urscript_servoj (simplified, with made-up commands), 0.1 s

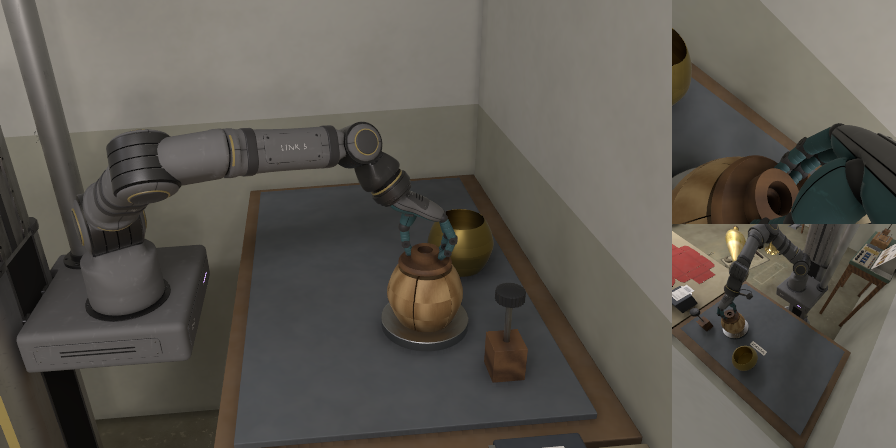R joints 63 52 81 93 -78 52 48, 585 -80 161, 0 2 -100, 98 -22 0, 38, tips 12 13 104, 18 64 105, 3 65 105. Torso joints 459. Base. Camera 418 -992 694, 2 89 -46, 100 -5 -5
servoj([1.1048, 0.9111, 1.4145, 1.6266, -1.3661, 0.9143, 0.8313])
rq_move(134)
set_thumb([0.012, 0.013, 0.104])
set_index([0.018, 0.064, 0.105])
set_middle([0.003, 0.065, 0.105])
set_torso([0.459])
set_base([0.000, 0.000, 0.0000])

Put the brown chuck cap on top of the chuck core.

servoj([1.1026, 0.9142, 1.4006, 1.6380, -1.3789, 0.8994, 0.8455])
rq_move(180)
set_thumb([0.014, 0.033, 0.100])
set_index([0.017, 0.050, 0.102])
set_middle([0.003, 0.058, 0.103])
set_base([0.000, 0.000, -0.0001])
